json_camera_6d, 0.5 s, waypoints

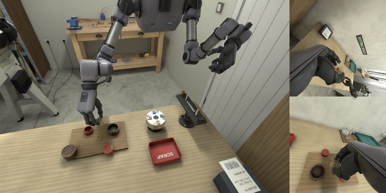R -205 100 627, 19 76 62, -25 65 -72, 21, tips 16 31 123, 22 68 126, 5 66 125, -12 43 56, -28 40 51. L 268 -146 563, -96 17 -23, -21 -97 16, 37, tips 15 -21 125, 23 -73 126, 5 -73 125, -11 -40 66, -27 -38 59. Base. Camera 600, 2 -76 -65
{"right": {"position": [-0.205, 0.100, 0.627], "rotation": [0.950, 0.014, -0.313, -0.245, 0.654, -0.716], "gripper": 0.021, "thumb": [0.016, 0.031, 0.123], "index": [0.022, 0.068, 0.126], "middle": [0.005, 0.066, 0.125], "ring": [-0.012, 0.043, 0.056], "little": [-0.028, 0.040, 0.051]}, "left": {"position": [0.268, -0.146, 0.563], "rotation": [0.199, -0.200, -0.959, -0.206, -0.966, 0.159], "gripper": 0.037, "thumb": [0.015, -0.021, 0.125], "index": [0.023, -0.073, 0.126], "middle": [0.005, -0.073, 0.125], "ring": [-0.011, -0.040, 0.066], "little": [-0.027, -0.038, 0.059]}, "base": [0.000, 0.000, 0.000]}

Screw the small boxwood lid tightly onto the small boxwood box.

{"right": {"position": [-0.271, 0.118, 0.647], "rotation": [0.972, 0.156, -0.177, -0.236, 0.627, -0.743], "gripper": 0.007, "thumb": [0.018, 0.058, 0.112], "index": [0.021, 0.051, 0.121], "middle": [0.005, 0.053, 0.120], "ring": [-0.012, 0.043, 0.056], "little": [-0.028, 0.040, 0.051]}, "left": {"position": [0.268, -0.145, 0.561], "rotation": [0.259, 0.252, -0.932, -0.099, -0.953, -0.285], "gripper": 0.037, "thumb": [0.015, -0.021, 0.125], "index": [0.023, -0.072, 0.126], "middle": [0.005, -0.073, 0.125], "ring": [-0.012, -0.041, 0.065], "little": [-0.027, -0.038, 0.059]}, "base": [0.000, 0.000, 0.000]}
